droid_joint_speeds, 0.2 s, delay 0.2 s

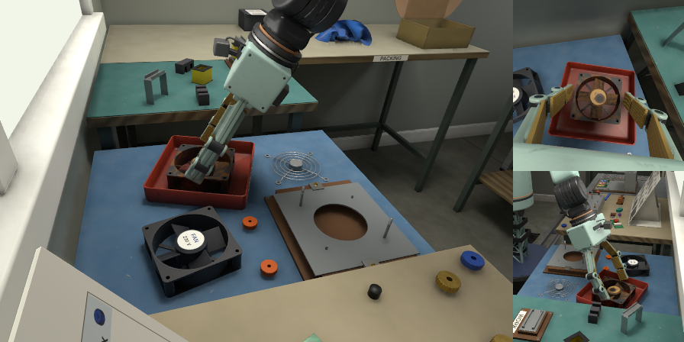R joints -40 73 65 42 22 -67, 840 792 54, 17 47 -87, 94 -34 0, 127. Torso joints 162. Camera 266 866 413, 78 -25 -57, -27 -96 6

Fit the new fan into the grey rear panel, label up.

[-0.04, -0.15, 0.20, 0.31, 0.17, -0.68, 0.20, 0.000]
